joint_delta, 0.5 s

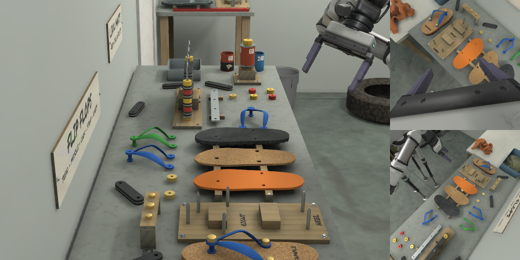R joints 59 98 -45 140 -80 89 33, 573 116 287, 51 34 -79, 75 -63 21, 110. Torso joints 582. Camera 975 1447 711, -6 -92 -38, -100 7 0

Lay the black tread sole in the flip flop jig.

R589499365491338507789500
